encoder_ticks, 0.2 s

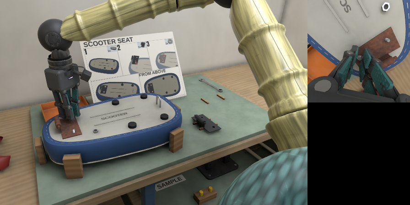R joints 136 29 49 101 -52 -72 35, 730 -112 141, 0 1 -100, -27 96 1, 15. Torso joints 428. Camera 113 211 521, 57 -67 -47, -76 -65 0
3597,2381,2604,3192,1454,1228,2442,15,428

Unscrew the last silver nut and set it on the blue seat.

3634,2350,2547,3192,1499,1265,2723,15,429
